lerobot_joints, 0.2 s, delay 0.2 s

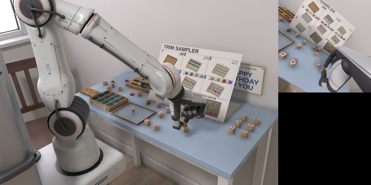R joints 47 -9 141 48 38 -102, 419 -208 62, 3 1 -100, 100 0 3, 5, tips 25 46 155, 25 84 157, 9 62 91, -14 59 81, -31 59 73. Torso joints 418. Base. Camera -289 -693 623, 63 64 -43, 68 -73 -8
{"j1.pos": 46.8, "j2.pos": -8.7, "j3.pos": 140.8, "j4.pos": 47.9, "j5.pos": 38.3, "j6.pos": -102.3, "grip.pos": 4, "thumb_x.pos": 24.7, "thumb_y.pos": 46.3, "thumb_z.pos": 154.6, "index_x.pos": 25.3, "index_y.pos": 83.7, "index_z.pos": 157.0, "middle_x.pos": 9.0, "middle_y.pos": 62.0, "middle_z.pos": 91.0, "ring_x.pos": -13.7, "ring_y.pos": 58.6, "ring_z.pos": 81.2, "little_x.pos": -30.8, "little_y.pos": 58.9, "little_z.pos": 73.1, "t1.pos": 417.9, "forward.pos": 0.0, "left.pos": 0.0, "turn_left.pos": 0.0}

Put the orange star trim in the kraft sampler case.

{"j1.pos": 28.2, "j2.pos": -14.4, "j3.pos": 140.4, "j4.pos": 27.4, "j5.pos": 33.9, "j6.pos": -66.4, "grip.pos": 0, "thumb_x.pos": 24.8, "thumb_y.pos": 52.2, "thumb_z.pos": 152.3, "index_x.pos": 26.4, "index_y.pos": 77.9, "index_z.pos": 154.4, "middle_x.pos": 9.0, "middle_y.pos": 64.2, "middle_z.pos": 88.5, "ring_x.pos": -14.8, "ring_y.pos": 60.6, "ring_z.pos": 79.6, "little_x.pos": -30.3, "little_y.pos": 58.8, "little_z.pos": 72.9, "t1.pos": 417.9, "forward.pos": 0.2, "left.pos": 0.1, "turn_left.pos": 0.0}
